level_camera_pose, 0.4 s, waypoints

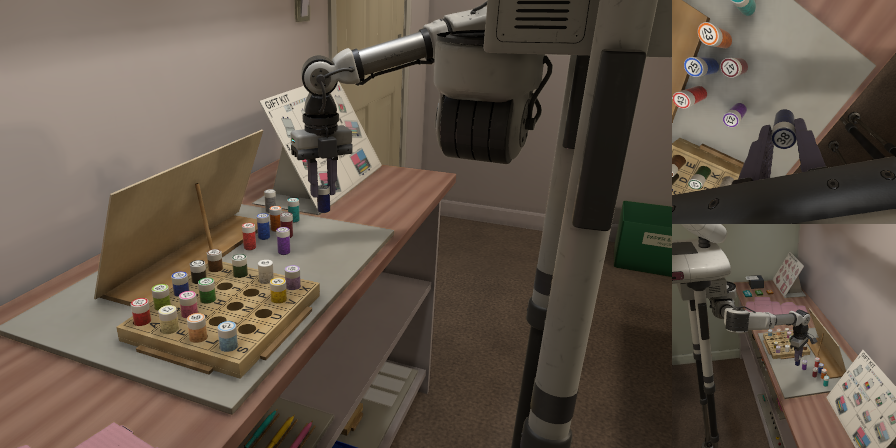R -31 386 1080, 1 100 1, 94 -1 35, 25. Base. Camera 525, 0 39 92, 100 1 0
R492597520501600501594499535025 B500500500

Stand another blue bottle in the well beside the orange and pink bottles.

R474597484501600500594499535018
